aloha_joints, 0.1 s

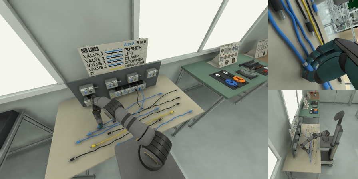R joints -29 74 -4 54 -148 -91 4, 402 273 14, -12 31 -94, -99 -11 9, 16, tips 12 26 105, 20 54 106, 6 54 105. Torso joints 587. Base. Camera 14 128 760, 64 -28 -72, -40 -92 0
[-0.508, 1.286, -0.073, 0.946, -2.582, -1.583, 0.067, 0.19, 0.012, 0.026, 0.105, 0.020, 0.054, 0.106, 0.006, 0.054, 0.105, 0.587, 0.000, 0.000, 0.000]

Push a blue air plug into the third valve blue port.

[-0.507, 1.289, -0.073, 0.941, -2.582, -1.586, 0.068, 0.00, 0.012, 0.032, 0.105, 0.020, 0.048, 0.106, 0.006, 0.048, 0.105, 0.587, 0.000, 0.000, 0.000]
